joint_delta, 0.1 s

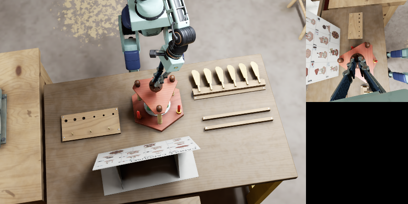R joints -12 13 -2 107 -28 61 99, 485 -28 255, 11 -40 -91, -97 -26 0, 12. Torso joints 396. Base. Camera 1286 -96 1747, -43 2 -90, 14 99 -4

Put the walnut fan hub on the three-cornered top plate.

R500500500500500500500511
